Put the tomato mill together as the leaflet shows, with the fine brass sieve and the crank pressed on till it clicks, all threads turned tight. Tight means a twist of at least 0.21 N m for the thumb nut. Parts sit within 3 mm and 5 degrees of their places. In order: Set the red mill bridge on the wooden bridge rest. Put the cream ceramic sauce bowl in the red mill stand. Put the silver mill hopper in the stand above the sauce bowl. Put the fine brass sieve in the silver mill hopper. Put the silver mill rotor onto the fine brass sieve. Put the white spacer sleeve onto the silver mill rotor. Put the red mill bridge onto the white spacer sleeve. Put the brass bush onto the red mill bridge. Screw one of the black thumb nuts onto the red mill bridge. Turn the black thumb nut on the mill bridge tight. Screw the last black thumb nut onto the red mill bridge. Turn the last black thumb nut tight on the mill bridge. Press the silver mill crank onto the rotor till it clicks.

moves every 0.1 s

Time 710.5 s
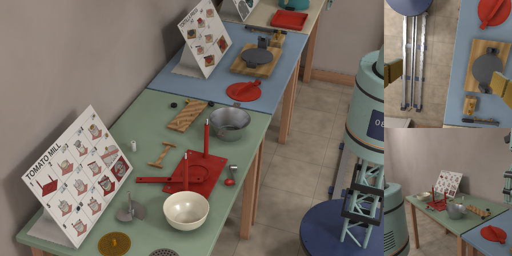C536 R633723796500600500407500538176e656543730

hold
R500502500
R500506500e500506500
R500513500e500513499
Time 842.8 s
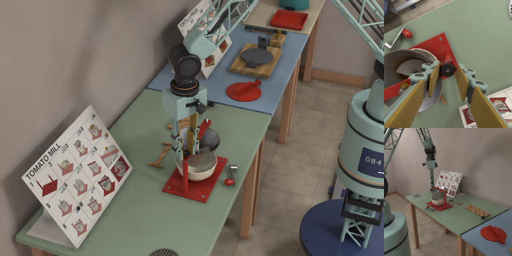C536 R496764587500600500425500434038e579599610

R500500500500458500500
R500500500500459500500
R500500500500471500500
R500500500500487500500
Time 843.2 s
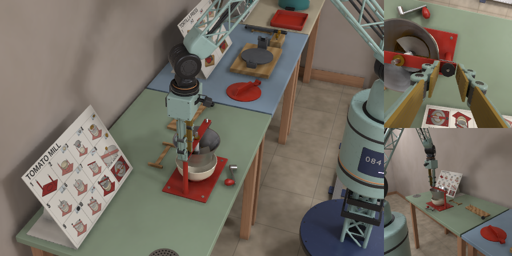C536 R496764587500600500471500404038e579599610

hold
R500500500500501500479
hold
hold
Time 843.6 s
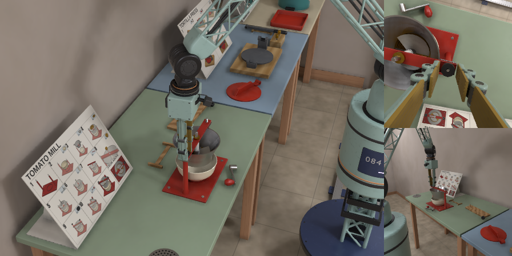C536 R496764587500600500473500404035e579599610

hold
hold
hold
hold
hold
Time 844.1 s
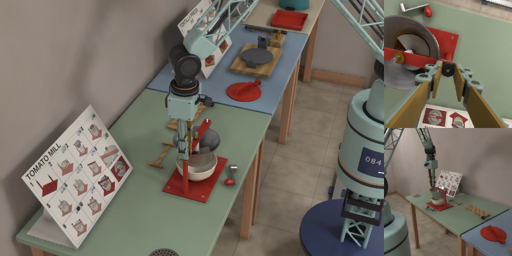C536 R496764587500600500473500404026e579599610

R500500500500517500500
R500500500500534500500
R500500500500542500500
R500500500500541501500
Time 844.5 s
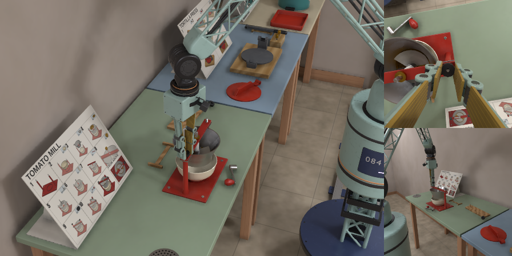C536 R496764587500600500432500427026e579599610

R500500500500541501500
R500500500500542501500
R500500500500542500500
R500500499500542501500
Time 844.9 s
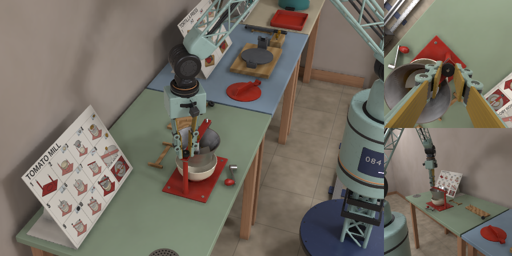C536 R496764587500600501402500480026e579599610

R499500499500542501500
R499500499500541501500
R499500500500542501500
R499500500500542501500
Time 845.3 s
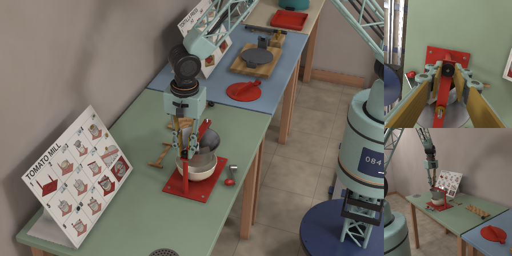C536 R496764587500600501409500540026e579599610

R499500500500542501500
R499500499500541501500
R499500499500542501500
R499500500500541501500
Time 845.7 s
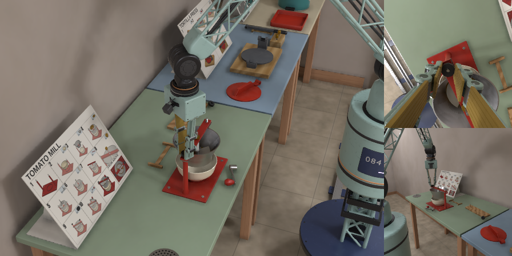C536 R496764587501600500447500585026e579599610

R499500500500528501500
R499500500500512501500
hold
hold
R498500500500502501518
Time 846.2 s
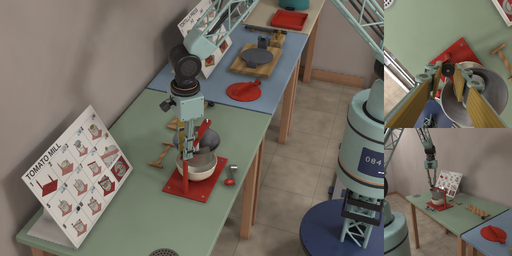C536 R496764587500600500462500592026e579599610

hold
hold
hold
hold
R501500500
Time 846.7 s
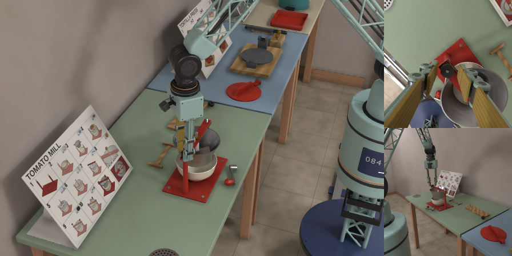C536 R496764587499600500463499593045e579599610

hold
hold
hold
R500493500
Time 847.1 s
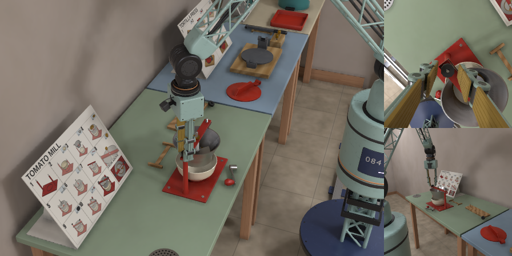C536 R496764587499600500463499593045e580599610

R500486500
R500478500
R499476500
R500478500
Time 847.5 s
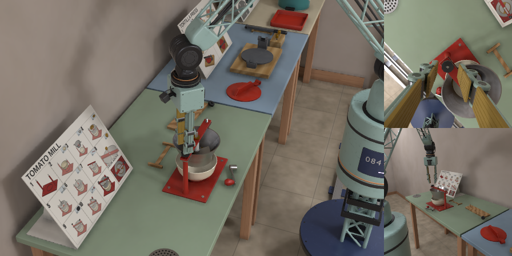C536 R496755587499600500463499593045e583595611

R500484500
R500493500
hold
hold
hold
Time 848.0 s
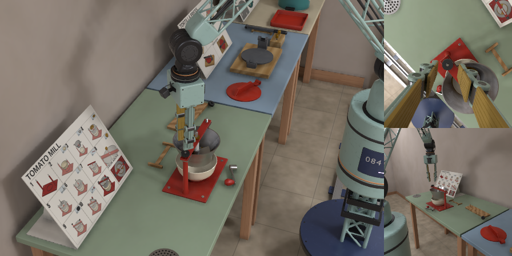C536 R496752587499600500463499593045e585594612

B498500500
B490500500
B479500500
B467499500
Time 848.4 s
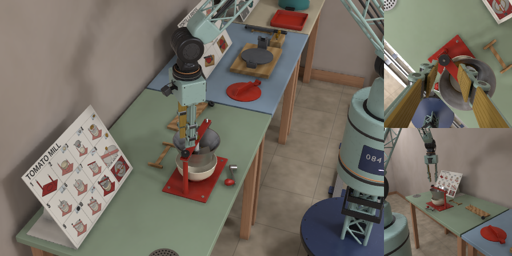C536 R498752590499600501463499593045e587594615

B458499500
B449500500
B443500501
B438499501
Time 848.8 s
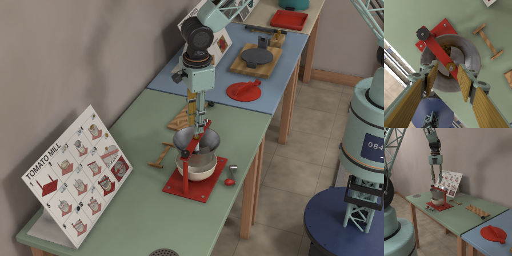C536 R506752612499600501463499593045e594594634

B436499500
B436499500
B437499500
B441500500
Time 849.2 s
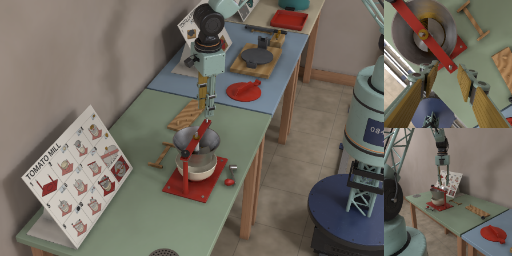C536 R516752637499600500463499593045e604594659

B446500501
B453499501
B462499500
B473500500
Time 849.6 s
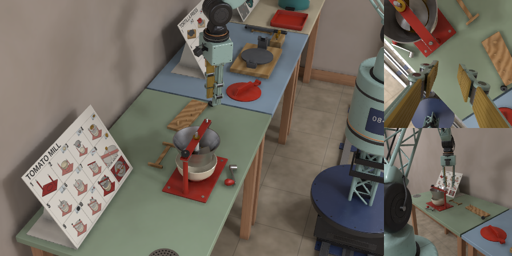C536 R523752654499600500463500593045e612594678

B484500500
hold
hold
hold
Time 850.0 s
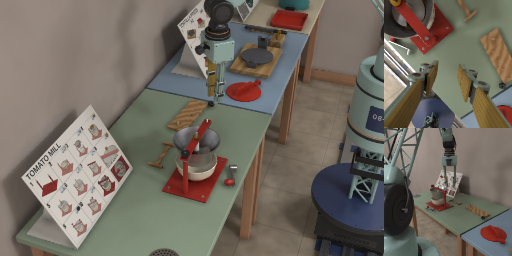C536 R524752656499600500463500593045e613594682

hold
hold
R501505508500502500497
R501511519500505501500
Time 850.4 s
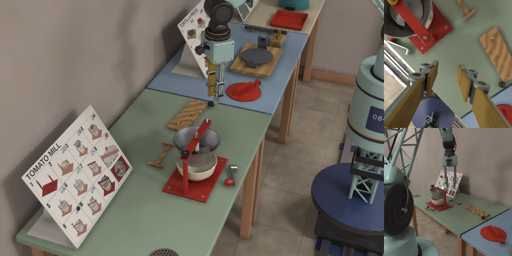C536 R524753658499600501465499594042e613594682

R501518531500508501500
R502522538500511502500
R503526544500512502500
R503526545500512502500
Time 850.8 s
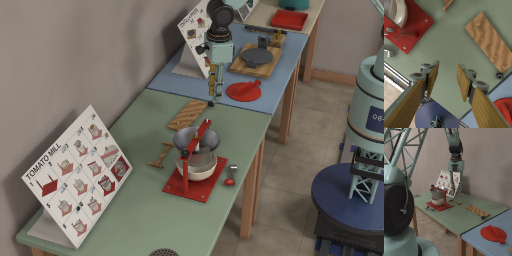C536 R525763675497600500480499598042e610595690

R503526545500512502500
R503526545501513502500
R503526545501513502500
R502526545501512502500
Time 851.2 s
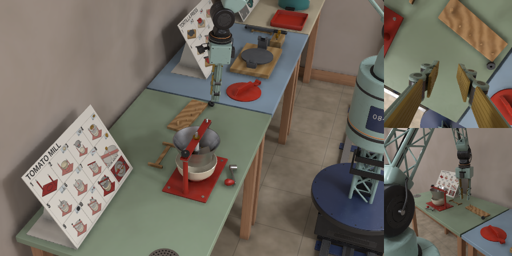C536 R526774694495600500498500600042e605597700

R502526545501512502500
R503526545501512502500
R503526545501512502500
R503526545501512502500
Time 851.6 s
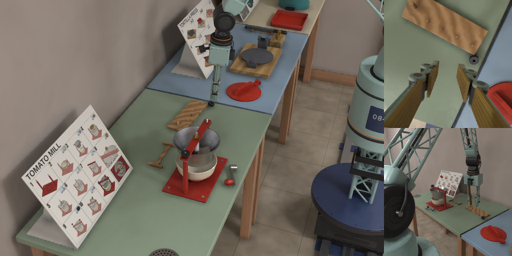C536 R528785713493600501516501599042e600602711

R503526543502512502500
R502523540502511502500
R502518531501509502500
R501512522501506502500
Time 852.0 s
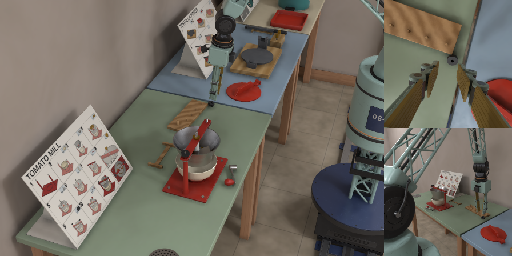C536 R528795728490600502530501595042e595607721

R501505510502503501500
R500501503
hold
R500500500
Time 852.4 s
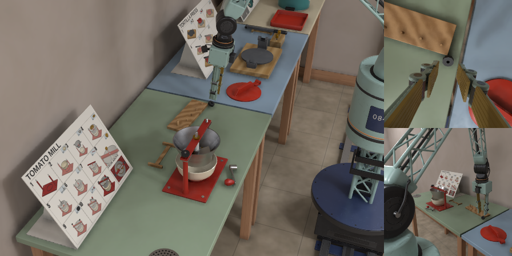C536 R528795730490599503532500595042e594608722

R500501500
R500508500500501500500
R500515499
R499520499
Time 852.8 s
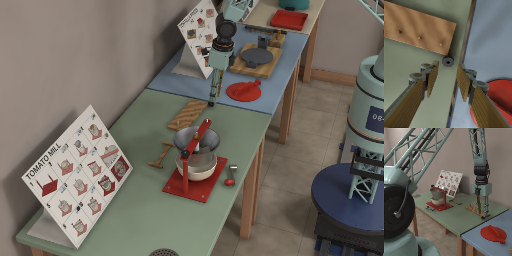C536 R529800729490599503532500595042e592610722

R498519500
R498516501
R499513500500501500500
R500510500
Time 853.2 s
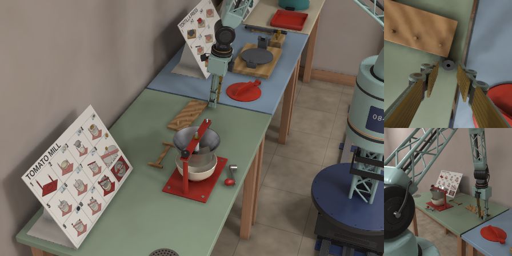C536 R528806729490599504533500594042e588616722

R500508500
R500505500
R500502500
hold
hold
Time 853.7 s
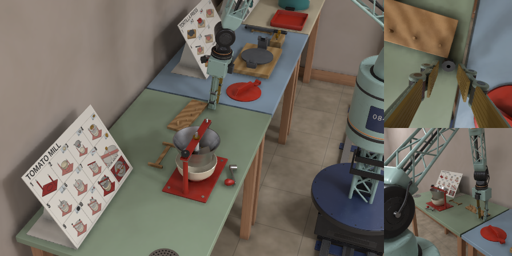C536 R528808730490599504533500594042e587617722

R500500500500500500475
hold
hold
hold
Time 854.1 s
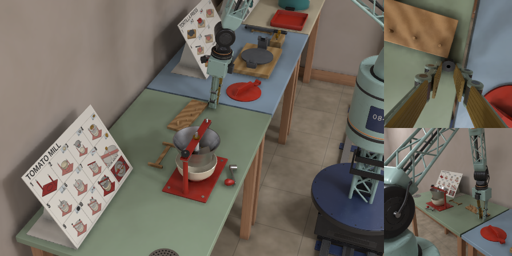C536 R528808730490599504533500594027e587617722

hold
hold
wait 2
R500492500
R500483500
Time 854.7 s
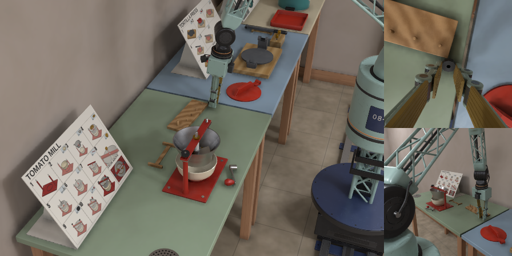C536 R528806730490599504533500594026e587616722

R501472499
R501467498
R502472496498505496500
R502483495496511492500
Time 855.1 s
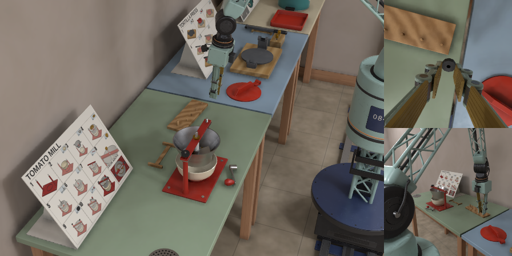C536 R528794728492600503538501593026e594608721

R502493493494515489500
R503494492493515488500
R504496491493515489500
R504499491492515489500
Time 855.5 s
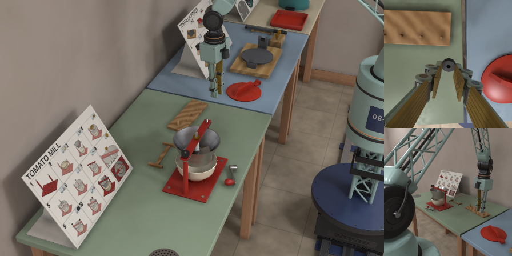C536 R530791725508600494557500582026e592611723

R504501491491515489500
R504504491490515489500
R504507491489514489500
R504509491489513490500
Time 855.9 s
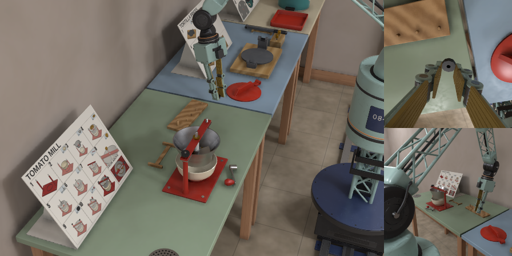C536 R532793721520596479573500568026e587617728

R503515493490511492500
R502521495493508495500
R501526498496504498500
R501526499
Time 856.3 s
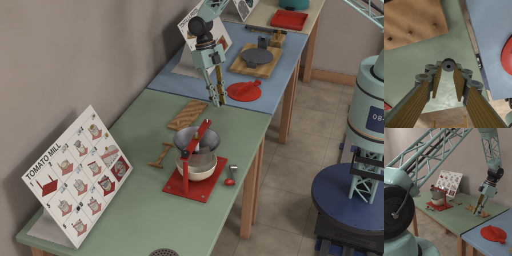C536 R533802719524592469579500562026e581627734

R500520500
R500514500
R500509500
R500506500
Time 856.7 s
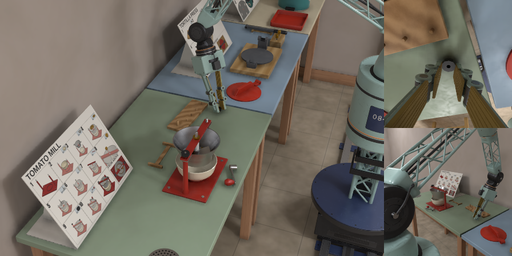C536 R533807719524592469579500561026e578632734

hold
hold
R500501500500500500516
hold
hold
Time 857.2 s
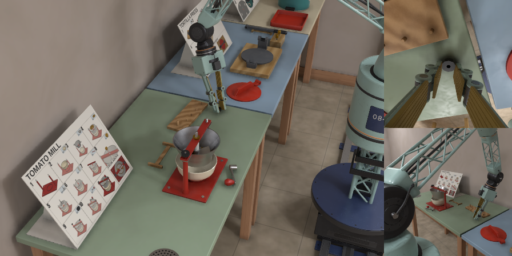C536 R532807719523592469579500561029e578632734

hold
hold
hold
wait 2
R498492502
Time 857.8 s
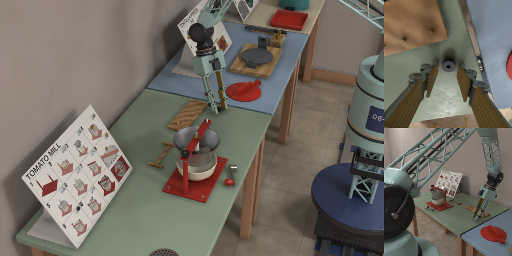C536 R533808719523592469579500561043e578632734

R496483505
R496475506501500500500
R497474504502499501500
R499478501506496504500
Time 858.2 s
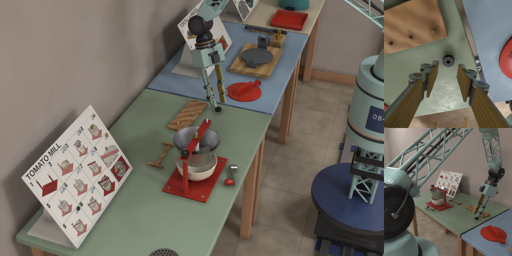C536 R531799721523593471579500562043e582626734

R501484499511492507500
R502490497513490508500
R501494498512490509500
R501499499511490510500
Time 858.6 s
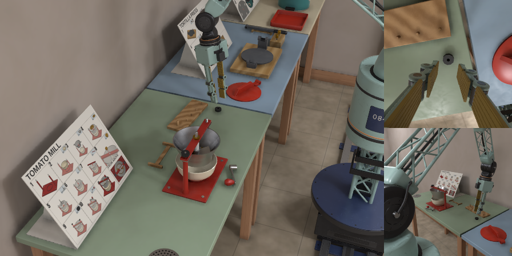C536 R531794721514598487571499571043e588615725

R502503498510490511500
R501506497508490510500
R501507498506492508500
R500505499
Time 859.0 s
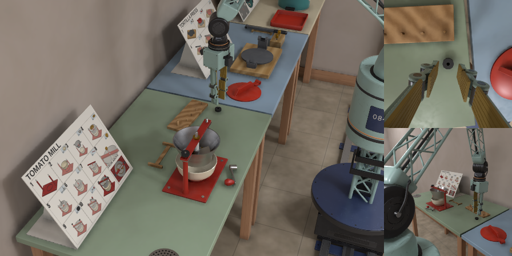C536 R532796720501600499561500580043e592610718

hold
hold
R501500500500500500500
hold
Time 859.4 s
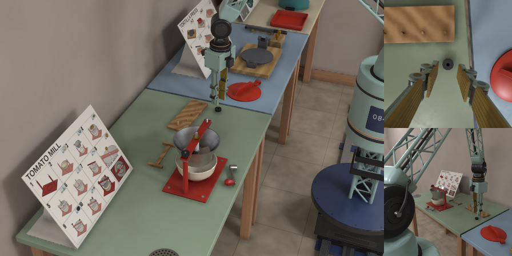C536 R532796720500600500560500580043e592610717

R500500500
hold
hold
R500500500500495500513
R500500500500490500500
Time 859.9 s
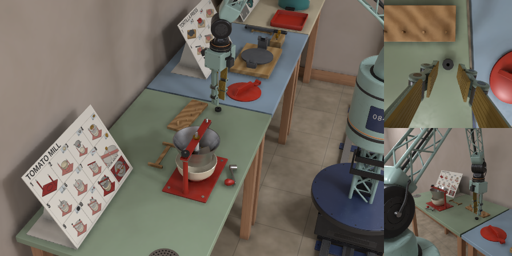C536 R532796720500600500558500582043e592610717

R500500500500487500500
R500500500500487500500
R500500500500485500500
R500500500500483500500
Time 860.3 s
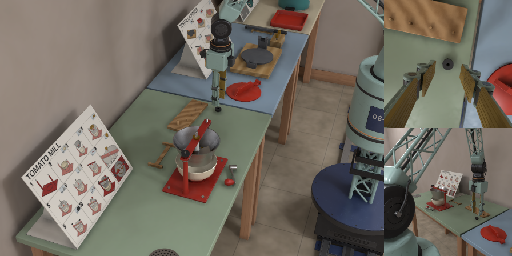C536 R532796720500600500537500593056e592610717

R500500500500482500500
R500500500500482500500
R500500500500482500500
R500500500500482500500
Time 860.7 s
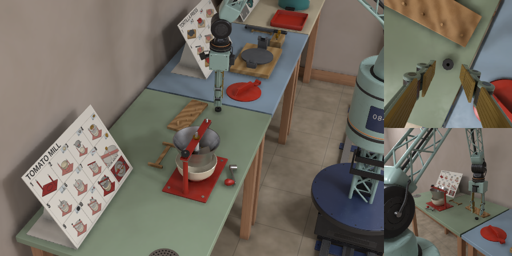C536 R532796720500600500511500599056e592610717

R500500500500481500500
R500500500500481500500
R500500500500482500500
R500500500500482500500
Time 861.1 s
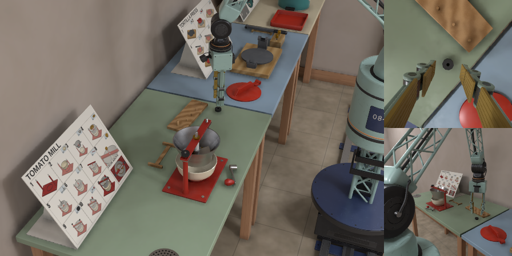C536 R532796720500600500483500599056e592610717

R500501500500482500500
R500501500500482500500
R500500500500482500500
R500499500500482501500
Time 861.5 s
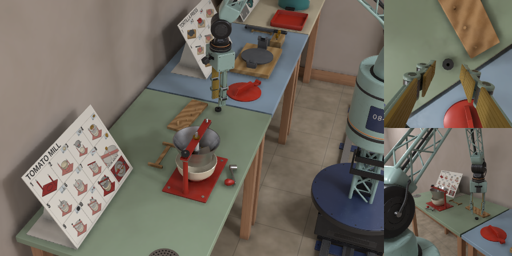C536 R532796720500600500457500590056e592610717

R500500500500482501500
R500500500500482500500
R500500500500482500500
R500500500500482500500
